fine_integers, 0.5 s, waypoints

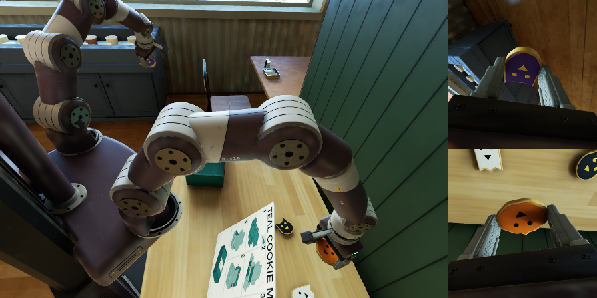R 336 -571 932, 10 -9 -99, 51 86 -3, 72. L 541 473 1123, 28 49 -83, -90 -18 -40, 52. Base. Camera -47 -473 1545, 57 44 -69, 64 -77 3
33615,-57050,93155,7927,29149,-901,7197,54064,47313,112331,-20454,15217,973,5235,0,0,0

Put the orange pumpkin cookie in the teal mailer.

30967,-47802,109561,8885,27656,-1742,6930,54076,47352,112322,-20461,15223,963,5031,5,-7,2
